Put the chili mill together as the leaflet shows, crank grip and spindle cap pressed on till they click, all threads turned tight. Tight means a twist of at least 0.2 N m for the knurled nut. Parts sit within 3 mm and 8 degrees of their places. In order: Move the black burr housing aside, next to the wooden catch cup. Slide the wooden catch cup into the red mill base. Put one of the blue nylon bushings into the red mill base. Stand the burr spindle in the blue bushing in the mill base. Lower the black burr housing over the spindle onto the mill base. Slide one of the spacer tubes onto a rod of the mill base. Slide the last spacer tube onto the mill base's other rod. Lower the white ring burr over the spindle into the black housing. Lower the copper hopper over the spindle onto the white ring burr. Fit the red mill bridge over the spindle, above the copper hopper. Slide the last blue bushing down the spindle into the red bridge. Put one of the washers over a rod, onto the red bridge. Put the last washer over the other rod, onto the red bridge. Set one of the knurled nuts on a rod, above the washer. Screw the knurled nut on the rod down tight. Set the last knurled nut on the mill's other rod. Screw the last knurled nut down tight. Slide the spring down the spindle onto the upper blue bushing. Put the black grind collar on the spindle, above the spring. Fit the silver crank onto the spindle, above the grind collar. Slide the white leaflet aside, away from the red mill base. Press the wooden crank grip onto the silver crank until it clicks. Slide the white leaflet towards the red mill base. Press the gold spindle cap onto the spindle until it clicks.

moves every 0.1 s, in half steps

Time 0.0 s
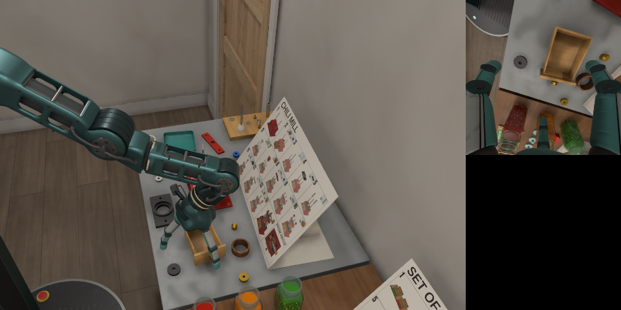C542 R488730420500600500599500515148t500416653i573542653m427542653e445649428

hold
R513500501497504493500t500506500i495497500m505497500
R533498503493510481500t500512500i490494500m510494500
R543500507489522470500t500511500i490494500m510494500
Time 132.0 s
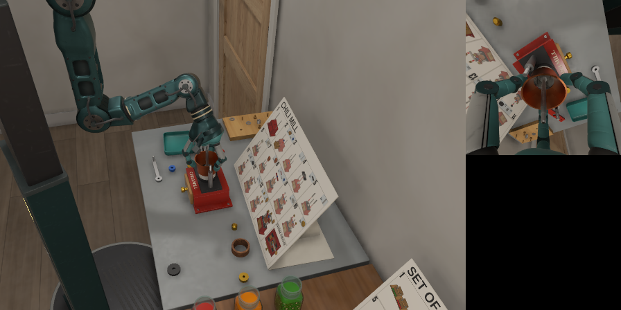C542 R492721488501600501428500569063t500462652i535520652m465520652e416681489

R501498502i484489496m517491495
Ri484489495m517491495
Ri484489495m517491495
Ri484489495m517491495
Ri484489495m517491495
Ri484489495m517491495
Ri484489495m517491495
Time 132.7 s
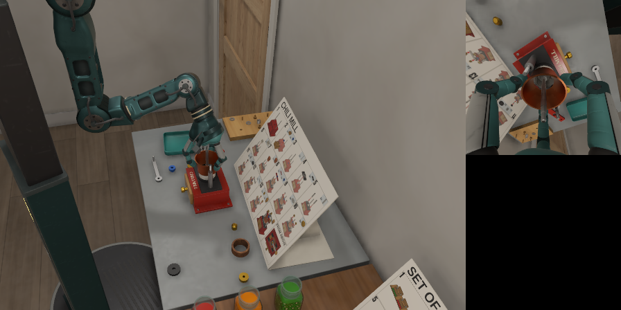C542 R492721488501600501428500569063t500462652i535520652m465520652e416681489

Ri484489495m517491495
R500500500503500501500i484489495m517491495
R499502498i484489495m517491495
R501506497503500501500i484489495m517491495
R500508500i484489495m517491495
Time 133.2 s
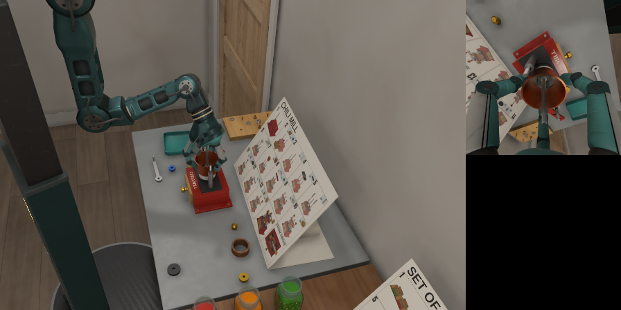C542 R492722488500600502428498569063t500462652i535520652m465520652e416681489

R500510500i484489495m517491495
R497510499i484489495m517491495
R499508498i484489495m517491495
Ri484489495m517491495
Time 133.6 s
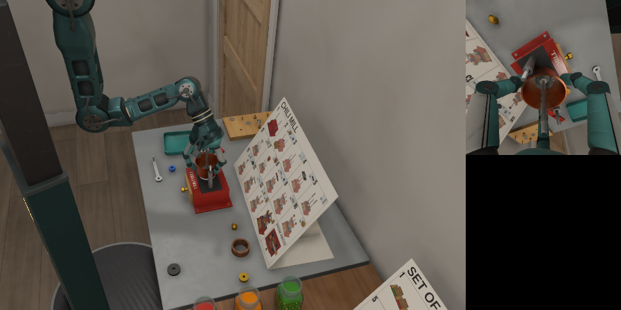C542 R492724488500600503428498569063t500462652i535520652m465520652e416681489

Ri484489495m517491495
R500498500i484489495m517491495
Ri484489495m517491495
Ri484489495m517491495
Ri484489495m517491495
Ri484489495m517491495
Ri484489495m517491495
Ri484489495m517491495
Rt500510498i488492497m513493497
Rt500503499i496497499m505498499
Rt500499500i501500500m499500500
Rt500499500
Rt500498500i501501500m499501500
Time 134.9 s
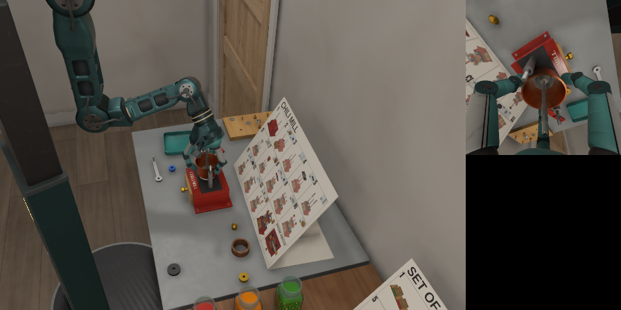C542 R492724487500600503428498569066t500460652i537521653m464521652e416681489

Rt500498500i502501500m498501500
Rt500494500i505503500m495503500
Rt500494500
Ri503502500
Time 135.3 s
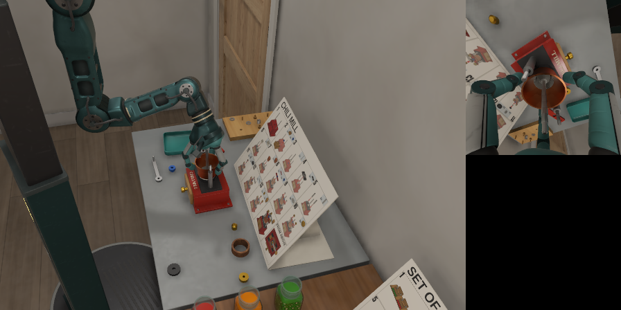C542 R492724487500600503428498569076t500454652i540523653m460523652e416681489

Ri501500500
R500496500
R500472500
R500446500
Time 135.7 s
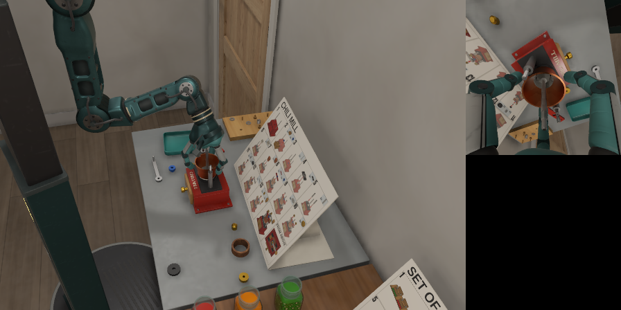C542 R492721487500600503428498569078t500453652i541524653m459524652e416681489

R498430501
R498426501
R500434500
R500450500
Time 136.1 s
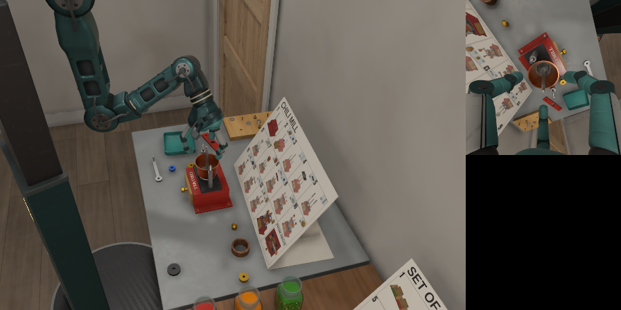C542 R492706488501600503428499569078t500453652i541524653m459524652e422681490

R500472500
hold
hold
hold
Rt500498501i501501501m499501501
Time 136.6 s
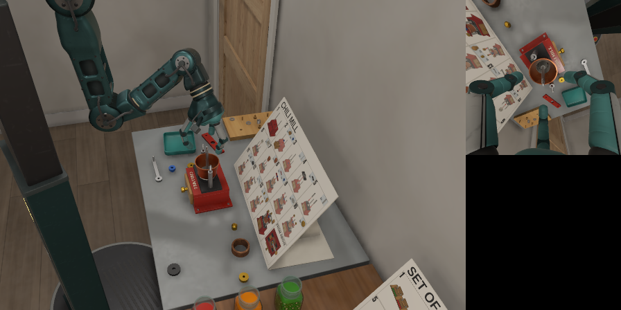C542 R492703488500600503428498569079t500453652i541524653m459524652e424680491

Rt500489503i509505502m491505502
Rt500476503i520512502m480512502
Rt500473500i527515499m476514500
Rt500476498i523513498m477513498
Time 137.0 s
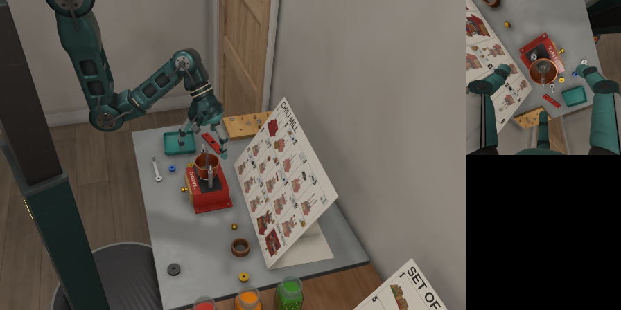C542 R492703488500600503428498569131t500426655i564537654m437536655e424680491

Rt500486497
Rt500493498
hold
hold
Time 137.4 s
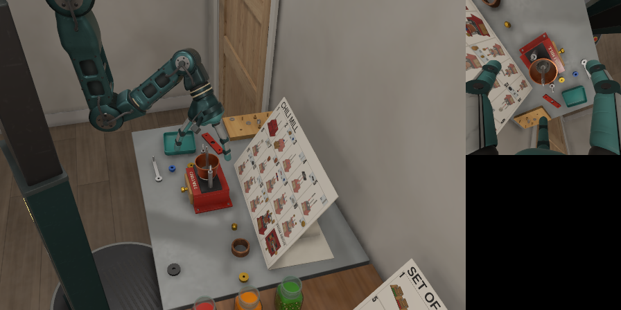C542 R492703488500600503428498569148t500416652i573542653m427542653e424680491

hold
R505494509t500509500i495497500m505497500
R511492519500498500500t500513500i490494500m510494500
R516498532500496500500t500512500
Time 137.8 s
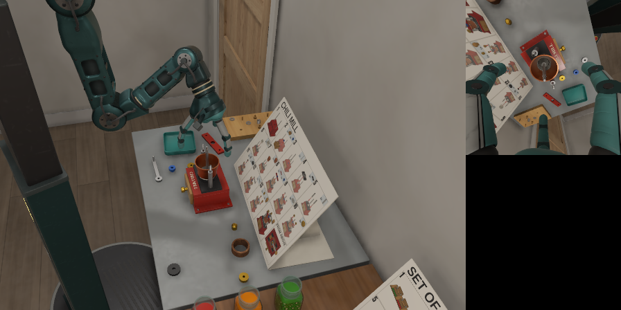C542 R493702490500600502427498569134t500426653i566538653m435538653e426680491

R519506540501494502500t500508500i492495499m509495499
R522514547501494502500t500505500i491495499m509495499
R522518552502494499500t500504500i491495500m509495500
R518520555502494499500t500505500i490494500m510494500
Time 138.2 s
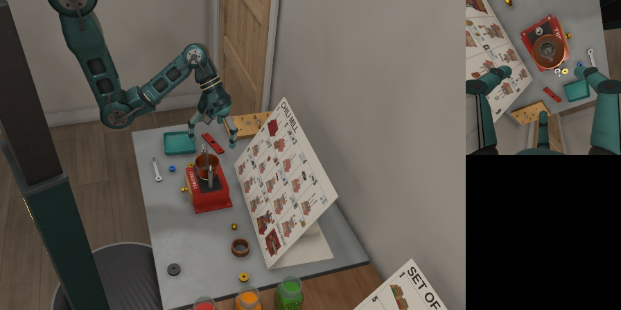C542 R498705501499600503424498565112t500434653i555532653m445532653e430680493

R517524556500492500500t500506500i490494500m511494500
R515524556500492500500t500507500i490494500m510494500
R513524557500494500500t500508500i490494500m510494500
R508526557500494500500t500508500i490494498m510494497
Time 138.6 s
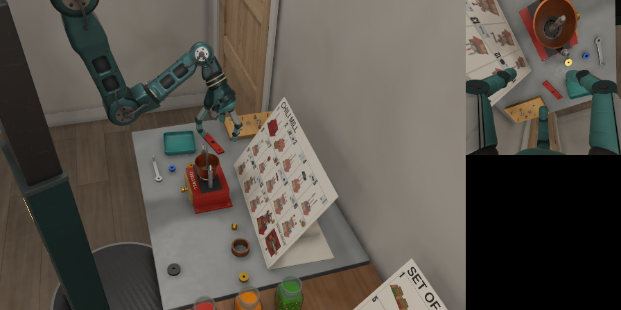C542 R501710513499600502421498561087t500443653i543525653m458524652e433679496

R507528557500492500500t500508500i490494494m510494493
R504528556500492500500t500508500i490494489m510494488
R501530555500494500500t500510499i490494486m509495487
R500530556499494498500t500512493i496498493m504498493
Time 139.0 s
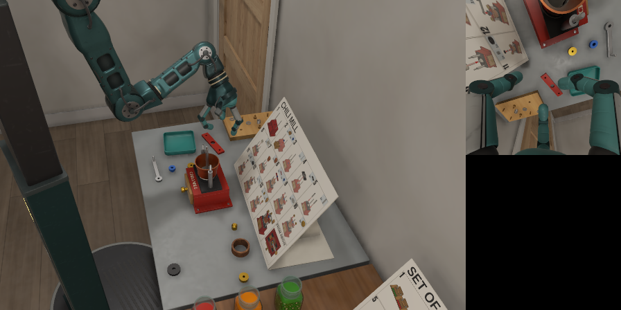C542 R501717525499600501418498557058t500454652i529517639m471517639e435679500

R497532555499492498500t500512489i497498495m502499496
R496536553499492498500t500511486
R496536551499492498500t500507495i497498497m503498497
R493538550499494498500t500503503i494496497m506496497
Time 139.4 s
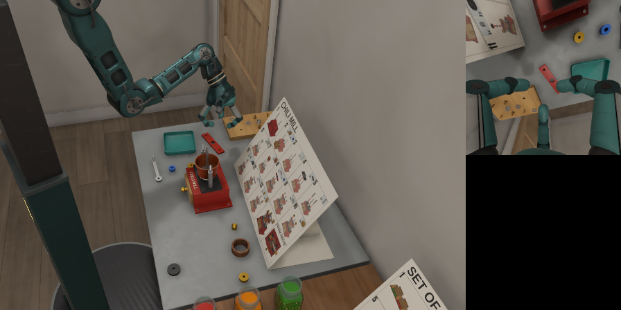C542 R500724536500600500415500552046t500467640i527515636m473515636e436678504

R490542547500494500500t500498503i501500500m499500500
R490546542502494499500t500501495m498501501
R490550536501494497500t500501494
R490554529499494498500
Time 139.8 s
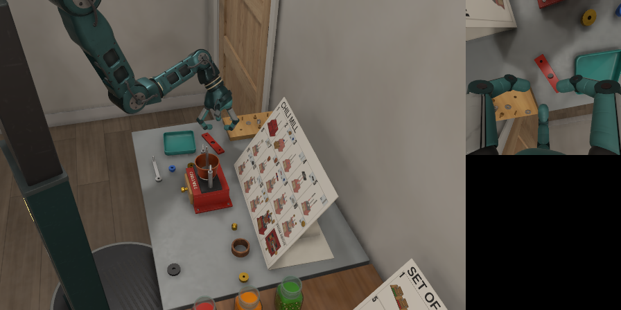C542 R498735545501600499412501548047t500468637i527516636m473516636e436677507

R489556523500496500500t500500498
R490552514502496499500t500500499
R491548510
R491542504
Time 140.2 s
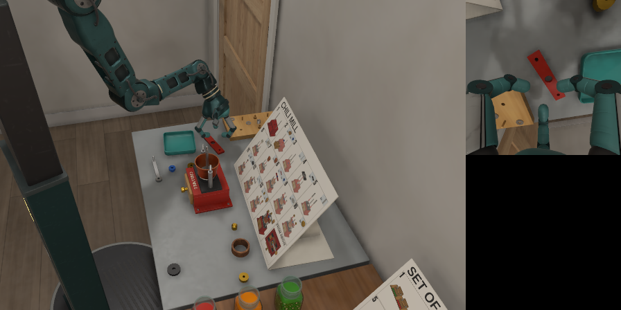C542 R496746548501600499411501546047t500468636i528516636m473516636e436677509

R494534500
R497526499501500502500
R500518500
hold
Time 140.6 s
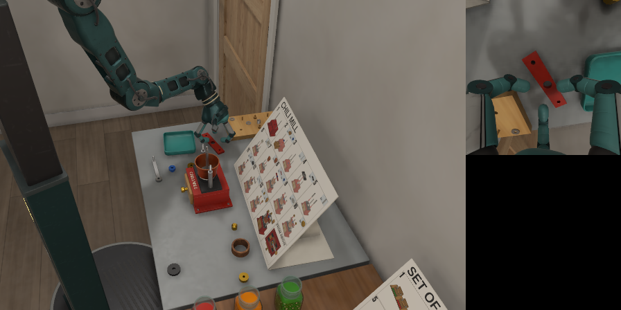C542 R495751548500600500411500546047t500468636i528516636m473516636e437676509

hold
R499500498
hold
R500500500
hold
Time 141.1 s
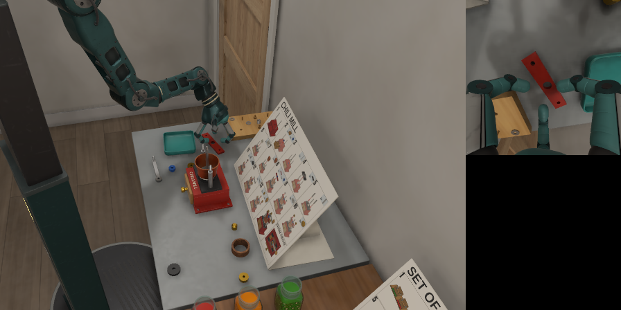C542 R495751548500600500411500546047t500468636i528516636m473516636e437676509

hold
R500512500
R499524498
R499526498
